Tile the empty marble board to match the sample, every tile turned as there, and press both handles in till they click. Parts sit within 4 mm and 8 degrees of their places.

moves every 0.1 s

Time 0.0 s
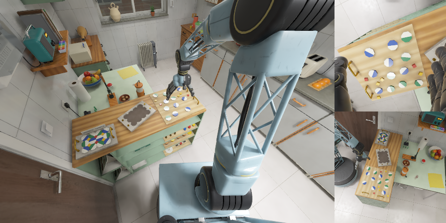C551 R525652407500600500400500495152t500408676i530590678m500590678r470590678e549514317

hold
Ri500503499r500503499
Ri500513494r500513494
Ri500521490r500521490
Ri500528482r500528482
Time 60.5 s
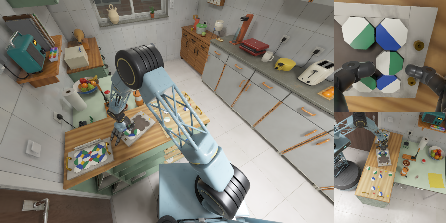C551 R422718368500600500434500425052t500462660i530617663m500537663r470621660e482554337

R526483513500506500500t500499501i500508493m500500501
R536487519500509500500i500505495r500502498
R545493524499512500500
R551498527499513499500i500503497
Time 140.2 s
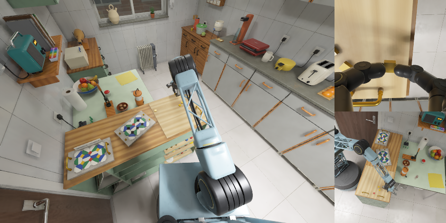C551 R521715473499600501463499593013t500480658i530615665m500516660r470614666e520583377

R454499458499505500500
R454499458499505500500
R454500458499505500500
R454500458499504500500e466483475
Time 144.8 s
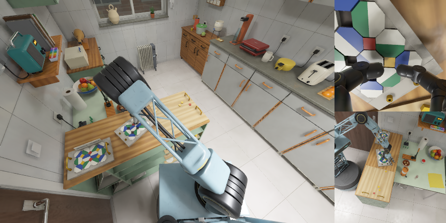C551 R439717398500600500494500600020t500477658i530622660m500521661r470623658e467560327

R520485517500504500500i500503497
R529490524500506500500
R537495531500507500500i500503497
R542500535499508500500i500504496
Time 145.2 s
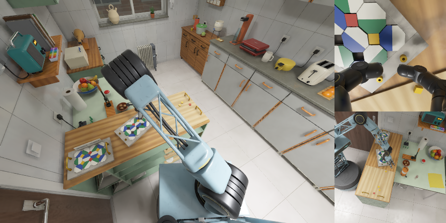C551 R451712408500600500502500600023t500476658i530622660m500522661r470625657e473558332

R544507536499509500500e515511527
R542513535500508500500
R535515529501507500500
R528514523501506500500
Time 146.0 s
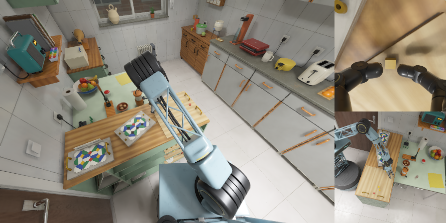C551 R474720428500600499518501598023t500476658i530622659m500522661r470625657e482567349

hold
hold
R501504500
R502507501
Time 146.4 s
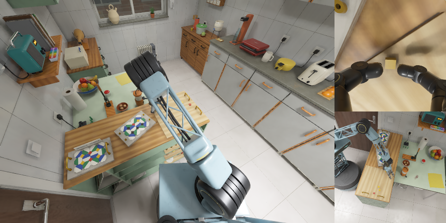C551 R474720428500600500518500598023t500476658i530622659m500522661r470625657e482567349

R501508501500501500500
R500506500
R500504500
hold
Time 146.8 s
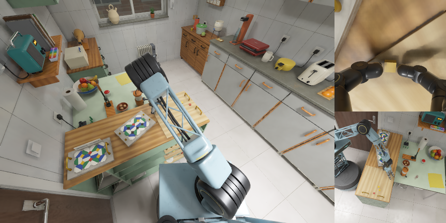C551 R474723428500600500519500598023t500476658i530622659m500522661r470625657e482569350

hold
R500500500t500502500i500503497m500498499
Rt500505500m500494499
hold
Rt500504500m500495500
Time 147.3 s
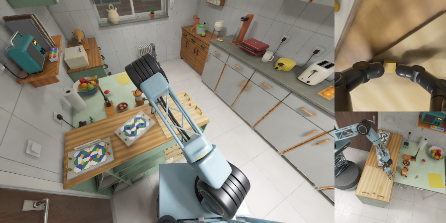C551 R474724428500600500519500598018t500478658i530621660m500519660r470625657e482569350

Rt500503500m500495500
Rt500498500m500499500
Rt500500499i500502498m500498499r500497503
Ri500499500m500498498r500495504
Rt500502499i500499501m500497499r500494505
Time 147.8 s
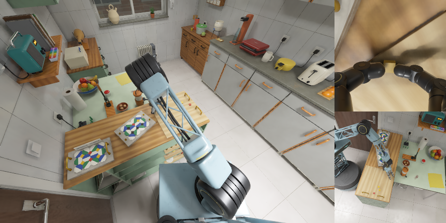C551 R474724428500600500519500598013t500479658i530620662m500516660r470623659e482569350

Ri500499501
Rr500494504
Rr500494504
Rr500495504
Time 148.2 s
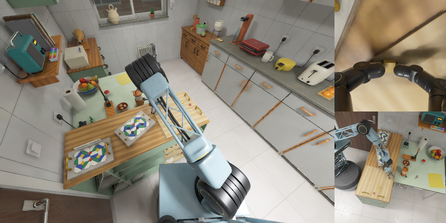C551 R474724428500600500519500598013t500479658i530618663m500516660r470614665e482569350

R500499500
R500496500
R500492499
R497487494500499500500
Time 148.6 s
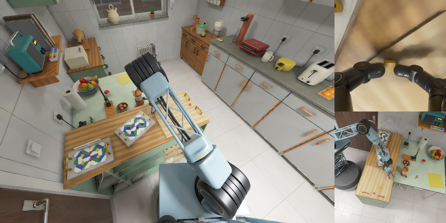C551 R474721428500600500519500598013t500479658i530618663m500516660r470613666e482568349

R492484487500497500500
R485487477500496500500
R479493469500495500500
R474498461500493499500e484488474
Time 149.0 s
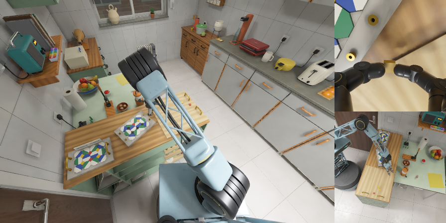C551 R467717417500600500512500599013t500479658i530618663m500516660r470613666e480561342

R470499456500492499500e483488472
R468500452499491500500e485488472
R470500454499491500500
R475502461500493500500
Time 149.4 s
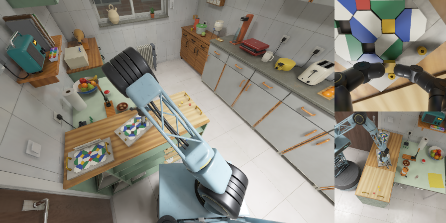C551 R454717397500600500499500600013t500479658i530618663m500516660r470613666e473556330

R479503470500495500500
R487504480499497500500
R492503487499498500500
R497502494
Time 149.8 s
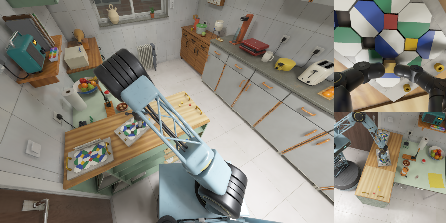C551 R448718389500600500494500600013t500479658i530618663m500516660r470613666e470555325

R499500498
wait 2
R500501500r500500499
R500502500500499500500r500501499
R500502500m500498499
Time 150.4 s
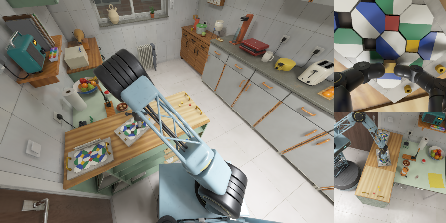C551 R448719389500600500494500600013t500479658i530618663m500516660r470613666e470555325

R500502500t500501500i500501499r500503498
R501503500
R501503501
R500503500i500502498r500502499
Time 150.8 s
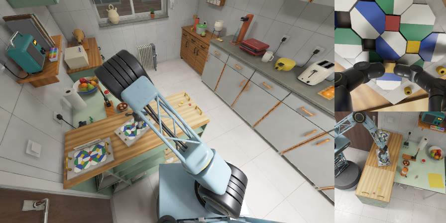C551 R448720389500600500493500600013t500479658i530617664m500516660r470615665e470556326

R500502500r500501499
Rt500501500i500501499m500499500r500499500
Rt500499500i500501499m500501500r500498501
hold
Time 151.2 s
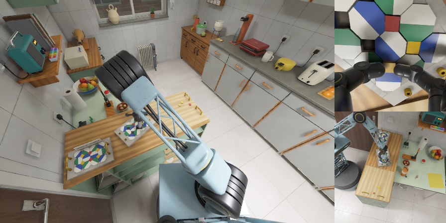C551 R448720389500600500493500600013t500479658i530615665m500516660r470615664e470556326

Rt500498500m500502500
Rt500498500i500506495m500504500r500503498
hold
hold
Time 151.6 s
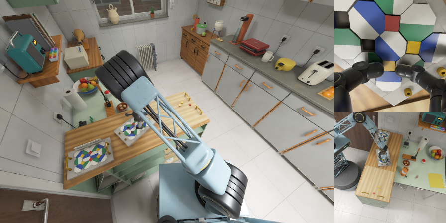C551 R448720389500600500493500600018t500477658i530614666m500519660r470617663e470556326

Ri500506495r500504497
Rt500501500i500509493r500505496
Ri500509492r500506495
Rt500501500
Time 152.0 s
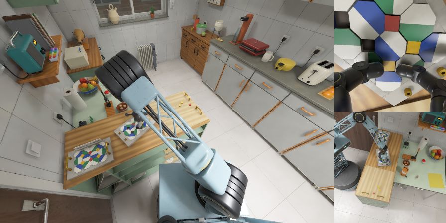C551 R448720389500600500493500600019t500478658i530622659m500520660r470622659e470556326

hold
hold
R500495500r500501499
R501489500t500498500m500502500
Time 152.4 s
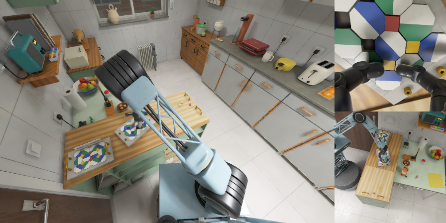C551 R448719389500600500493500600019t500478658i530624657m500520660r470624657e470556326

R506484503500499500500
R513482508500496500500
R524485516500493500500
R533490522500490500500
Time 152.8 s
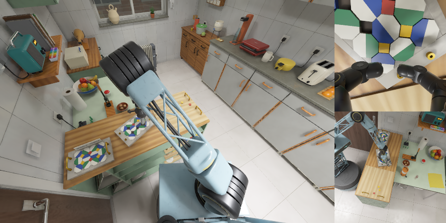C551 R456712394500600500486500599022t500476658i530624657m500522660r470624657e476551327

R542496528500488500500e525496524
R548498532500486500500e529498528
R550500533500485500500
R550500533500486500500
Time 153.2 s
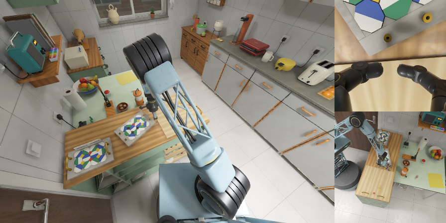C551 R476712407500600500465500594023t500476658i530624657m500522660r470624657e488549338

R551500533500486500500
R550499532500485500500
R551499532500485500500
R550500533500486500500
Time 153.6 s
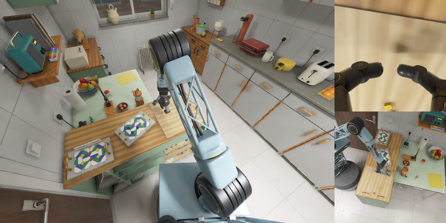C551 R498712422500600500445500583023t500476658i530624657m500522660r470624657e504550351

R550500533501486500500e533507522
R550501533501486500500
R550507532500486500500
R549513531500486500500
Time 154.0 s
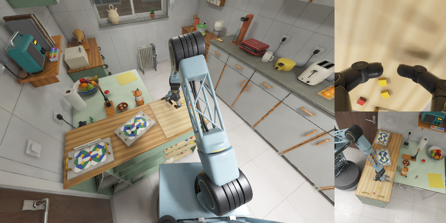C551 R519714436500600499428500569023t500476658i530624657m500522660r470624657e520554361

R542515527501488500500
R532514521501491500500
R521510514501494500500
R513507508501496500500
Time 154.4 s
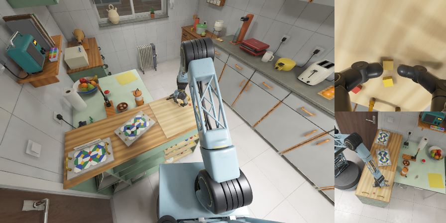C551 R532719444499600500419500559023t500476658i530624657m500522660r470624657e531561369

R506503503
hold
hold
hold
R500503500
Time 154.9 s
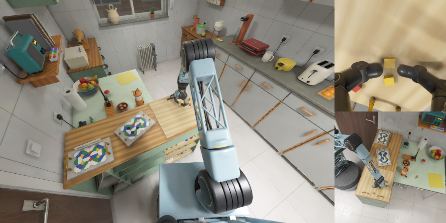C551 R533720445500600500419500559023t500476658i530624657m500522660r470624657e532562370

R500507500
R500508500
R500506500
R500504500
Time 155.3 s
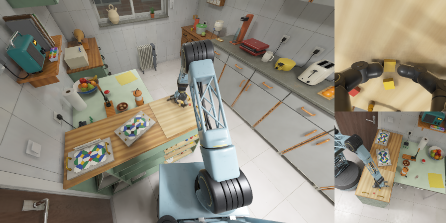C551 R533723445500600500419500559023t500476658i530624657m500522660r470624657e532564371

hold
R500501500
Rt500503500m500498500
Rt500506500m500495500
hold
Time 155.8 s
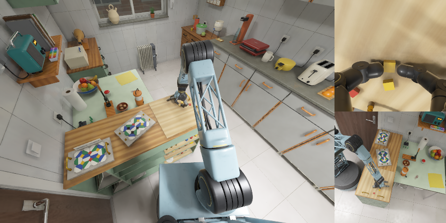C551 R533723445500600500419500559019t500478658i530624657m500520660r470624657e532564371

Rt500505500m500495500
Rm500495500
Rt500499499m500499499
Rt500500498i500496503m500497498r500496503
Ri500494505r500493506
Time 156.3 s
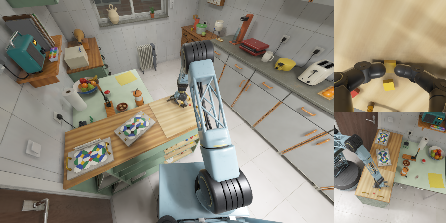C551 R533723445500600500419500559013t500480658i530624657m500517660r470624658e532564371

Rt500502499i500494505m500496499
Ri500495504r500494505
Ri500495504r500494504
R500499500i500495504
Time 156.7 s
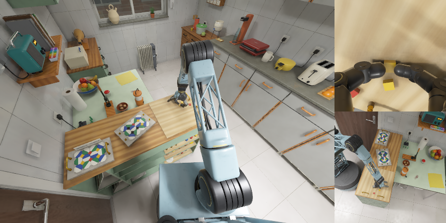C551 R533723445500600500419500559013t500480658i530616663m500516661r470615665e532564371

R500496499r500497502
R499492499
R494486496500499500500
R487482492499497500500
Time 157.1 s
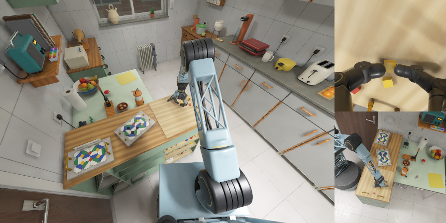C551 R531719443500600500418500558013t500480658i530613666m500516661r470613666e532562369

R475483486500495500500e484484486
R465487480500494500500
R455493473500493499500
R450498470500491499500
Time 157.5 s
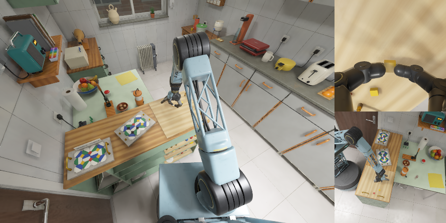C551 R514714434500600501413500549013t500480658i530613666m500516661r470613666e523555363

R448500469499491500500
R448500468499491500500
R447500468500491500500
R446500468500491500500
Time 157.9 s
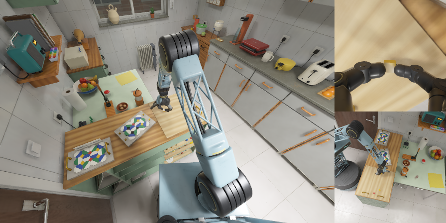C551 R492715420500600500407500537013t500480658i530613666m500516661r470613666e512551356

R447500469499490500500e470496482
R448500469499490500500
R448499468500491500500
R448499468500491501500
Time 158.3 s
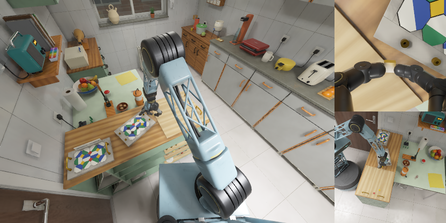C551 R469715406500600500403500523013t500480658i530613666m500516661r470613666e499550347

R447499469500491501500
R447500469500491500500
R447500469500491500500
R448500468500491500500e472504479
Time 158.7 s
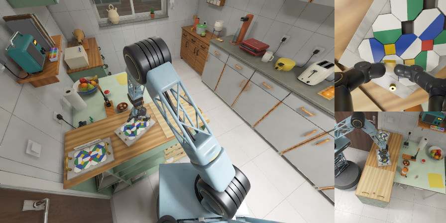C551 R446715393500600500400500510013t500480658i530613666m500516661r470613666e488551339

R449501469500491501500e472505479
R450502469500491501500e474507481
R457505474500492500500e478509486
R467507480500494500500e482510491
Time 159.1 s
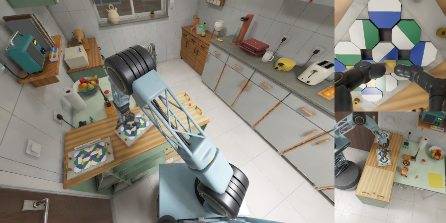C551 R426716380500600500400500497013t500480658i530613666m500516661r470613666e476554331

R477507487500496501500
R486506491
R494503496500499500500
hold
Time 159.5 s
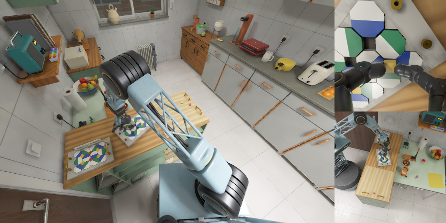C551 R421718377500600500400500494013t500480658i530613666m500516661r470613666e472557329

hold
hold
hold
R500500500t500502499m500497498r500501500
R500501500500501500500i500501499r500501499
